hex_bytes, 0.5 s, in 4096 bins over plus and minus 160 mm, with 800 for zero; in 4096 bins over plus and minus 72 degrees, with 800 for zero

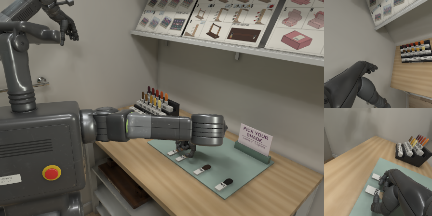R 114 618 900, -28 94 -19, -62 -3 78, 17, tips 17 25 106, 17 69 107, 7 44 74, -10 40 66, -21 39 59. L -421 141 1093, 1 100 8, -20 8 -98, 96, tips 15 12 123, 21 -106 124, 4 -106 125, -13 -107 122, -28 -104 102. Base. Camera 650, 1 39 92, 100 -3 0

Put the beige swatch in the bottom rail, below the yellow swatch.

7F0813805800800800D408008008008008008008008008008008008008008008007FB800800800800800000800800800800800800800800800800800800800800800800800800
